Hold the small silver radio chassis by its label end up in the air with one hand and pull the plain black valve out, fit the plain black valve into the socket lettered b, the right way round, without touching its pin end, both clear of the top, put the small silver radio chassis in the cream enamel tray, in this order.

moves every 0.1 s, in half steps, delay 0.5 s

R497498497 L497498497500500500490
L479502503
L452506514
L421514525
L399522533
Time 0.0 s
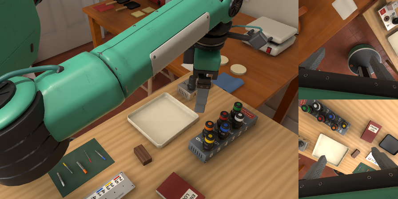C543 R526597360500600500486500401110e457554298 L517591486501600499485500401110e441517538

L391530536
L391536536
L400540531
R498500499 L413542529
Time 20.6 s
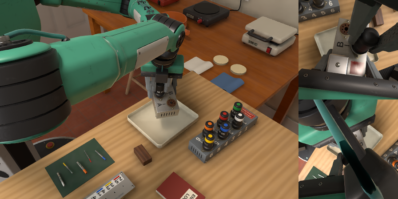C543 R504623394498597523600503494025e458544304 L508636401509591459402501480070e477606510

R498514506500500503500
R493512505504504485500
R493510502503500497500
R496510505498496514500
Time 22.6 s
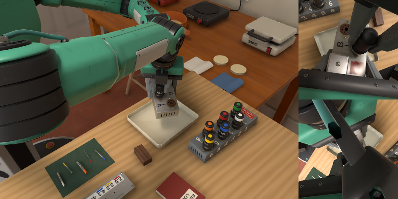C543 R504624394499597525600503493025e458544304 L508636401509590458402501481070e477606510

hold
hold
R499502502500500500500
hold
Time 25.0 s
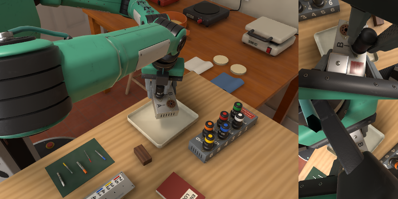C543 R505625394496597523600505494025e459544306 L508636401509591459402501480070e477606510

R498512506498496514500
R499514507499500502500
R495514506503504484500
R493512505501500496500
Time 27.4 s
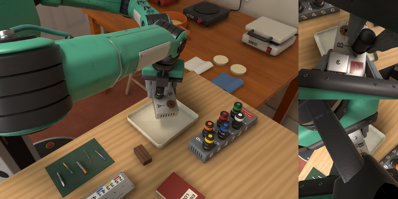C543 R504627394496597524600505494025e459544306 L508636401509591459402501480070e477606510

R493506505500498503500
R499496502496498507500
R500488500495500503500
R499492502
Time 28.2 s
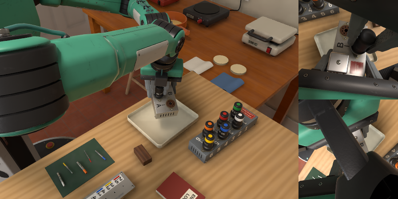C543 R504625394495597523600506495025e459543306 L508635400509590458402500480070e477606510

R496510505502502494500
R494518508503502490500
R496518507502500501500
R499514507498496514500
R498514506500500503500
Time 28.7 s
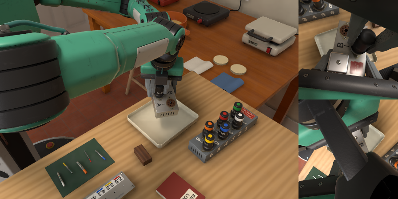C543 R504625394496597523600506494025e459542306 L508635400509590457402500480070e477606511

R492514506503506484500
R493510505501502496500
R498510506497496513500
R499514507500500503500
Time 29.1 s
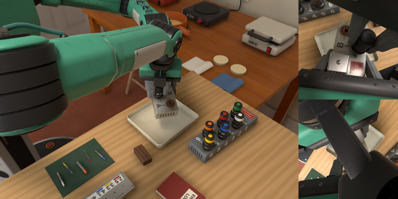C543 R504626394497597524600505494025e459543306 L508636401509591459402501480070e477606511

R495514506504504485500
R493510505501500496500
R496510507497496513500
R498512509499500502500e507504511
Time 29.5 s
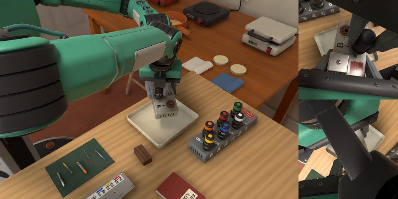C543 R504627394497597525600505494025e459543305 L508636401510591459402501480070e477606510

R495514506503506484500e494488495
R493510505503502497500e503502505
R498510506498496514500e517524520
R499512507498498509500
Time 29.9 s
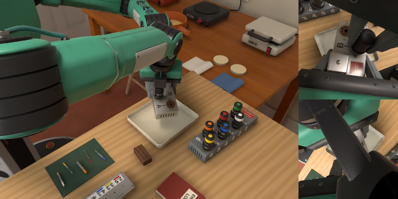C543 R504627394497597525600505494025e459544305 L508636401510591459402501480070e477606510

R498510506500502494500
R494496500499502492500
R494484498497500495500
hold
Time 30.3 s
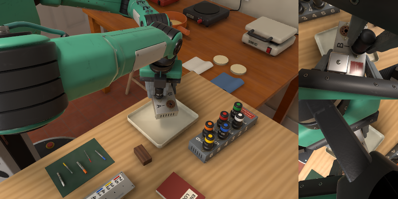C543 R504627394497597525600505494025e459543306 L508636401509591459402501480070e477606510

R497502503
hold
R499502502501500498500
hold
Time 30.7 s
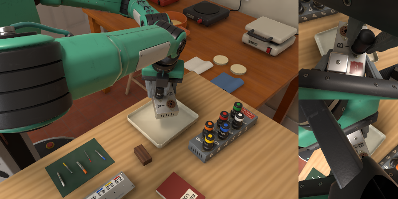C543 R504626394495597524600507495025e459543307 L508635400509590458402501480070e477606510

hold
R495510506502502491500
R494518508502504488500
R496518507500500503500
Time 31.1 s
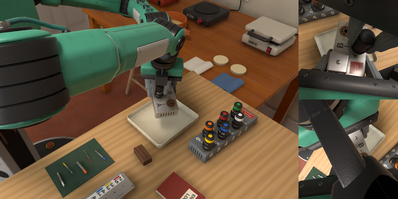C543 R504626394495597523600506495025e459542307 L508635400509590457402501480070e477606511

R499514507498496514500
R498514506500500500500
R493512505503504484500
R493510505500500497500
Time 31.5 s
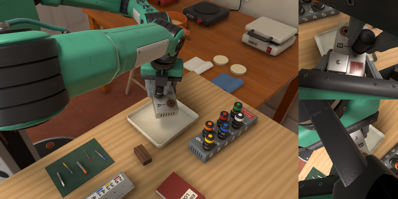C543 R504626394497597524600505494025e459542306 L508635400510590458402501480070e477606511

R498510506497496513500
R499514507499500502500
R495514506503504484500
R493510505501500496500
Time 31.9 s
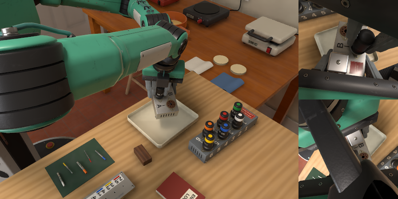C543 R504627394495597524600507494025e459543307 L508636401509591459402500480070e477606510

R498510506497496513500
R498512506499500502500
R495514506503504484500
R493512505501500496500
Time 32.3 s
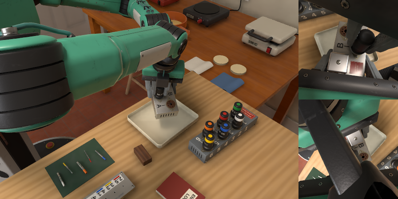C543 R504627394494597524600507495025e460543307 L508636401509591459402500480070e477606510

R498510506500496513500
R498512506500500503500e507506511
R495514506503506484500
R493510505501502496500
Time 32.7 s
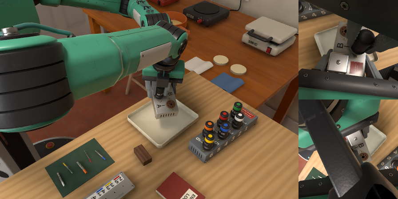C543 R504628394494597524600507495025e460543307 L508636401509591459402500480070e477606510

R498510506498496514500
R499514507498498509500
R498510506500502494500
R494496500498502493500
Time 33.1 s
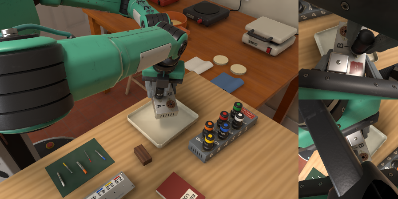C543 R504628394494597524600507495025e459543307 L508636401509591459402500480070e477606510

R494484498495500496500
hold
R497502503
R499504502501500498500
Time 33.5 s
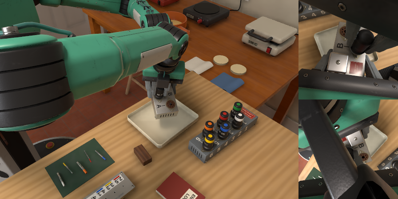C543 R504628395492597524599509495025e460543308 L508636401508591459402500480070e477606510

hold
hold
R497502503
R497502503500500497511
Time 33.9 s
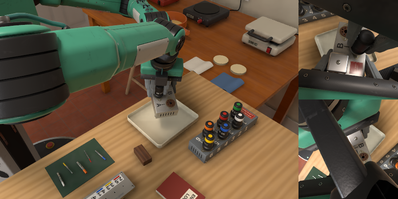C543 R504626394495597522600506495025e459541308 L508634400509590457402501480070e477606511

R497500503
R497496500500500500500
R497486495509500502500
R496482492515500504500
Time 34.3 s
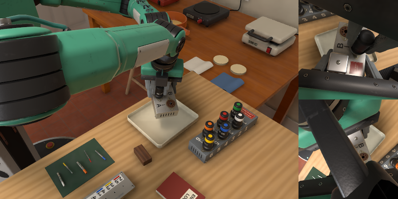C543 R504626394495597523600506495025e459541307 L508635400509590457402501480070e477606510

R496488492510500503500
R498494496
hold
hold
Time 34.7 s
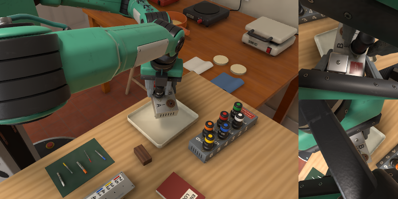C543 R504626394495597523600506495036e459541308 L508634400509590457402500480070e477606510

hold
hold
R499500502497502497500
R499502504494502495464
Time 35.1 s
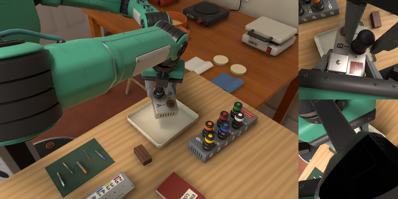C543 R504624393493595530600509495036e457543303 L508634400509590457402500480070e477606510

hold
hold
hold
hold
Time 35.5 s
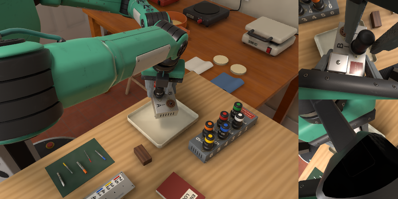C543 R504624393493595529600508495036e457543303 L508634400509590457402500480070e477606510

R499506502503500505500
R499514504508498509500
R496514505507502498500
R492510504506506487500
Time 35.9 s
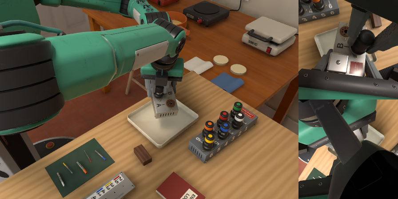C543 R504624394495596527600506494025e458542305 L508634400509590457402500480070e477606510

R493506505503502497500
R498508506501496511500
R500510506502498507500
R496508505504502493500
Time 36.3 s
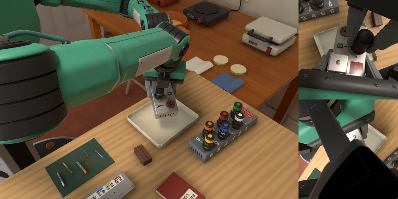C543 R504626394492595530599510495025e458545304 L508636400508591459402500480070e477606510

hold
R493504502500500500500
R497496500497500503500
R500490497496500502500
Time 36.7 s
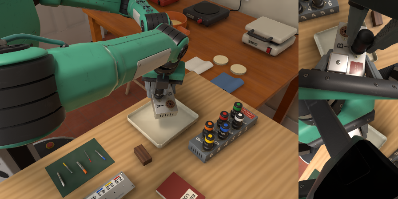C543 R504626394492595531599510495025e458545303 L508636401508591459402500480070e477606510

hold
R497500500
hold
hold
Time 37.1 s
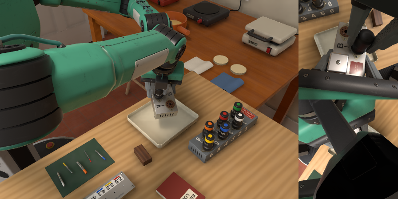C543 R504625394494595532600508495025e458545302 L507635400509591459402500480070e477606510

hold
R497500500500500500511
hold
hold
hold
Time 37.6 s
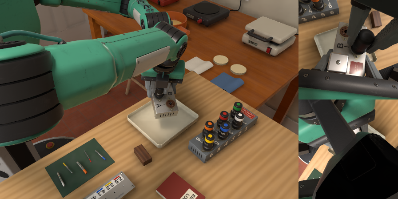C543 R504625393494595530600508495025e458544303 L508635400508590458402500480070e477606510

R498488499
R498474493
R500458484
R501446477
R507448461
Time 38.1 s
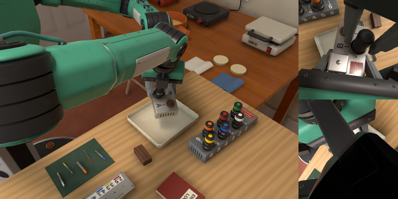C543 R504625394494595531600508495036e458544303 L508634400509590457402500480070e477606510

R510458438
R512470427
R512482427
R508492447
